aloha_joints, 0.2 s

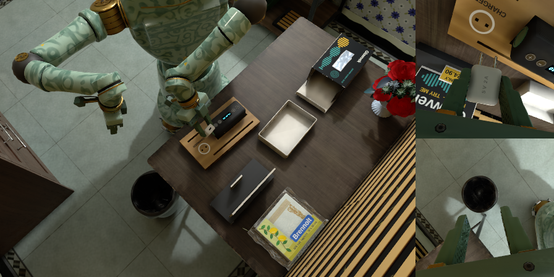R joints 125 60 -94 117 152 -146 22, 471 -336 954, 1 -31 -95, -100 -4 0, 40. L joints 138 -11 -122 87 120 -84 156, 561 -43 889, 47 22 -85, -60 79 -13, 35. Torso joints 178. Base. Camera 981 -107 1857, -37 6 -93, 30 95 -6
[2.401, -0.186, -2.121, 1.526, 2.087, -1.461, 2.724, 0.32, 2.187, 1.046, -1.637, 2.050, 2.647, -2.546, 0.379, 0.36, 0.178, 0.000, 0.000, 0.000]

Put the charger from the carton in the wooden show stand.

[2.392, -0.271, -2.146, 1.499, 2.016, -1.515, 2.723, 0.23, 2.193, 1.046, -1.638, 2.050, 2.653, -2.548, 0.380, 0.36, 0.177, 0.000, 0.000, 0.000]
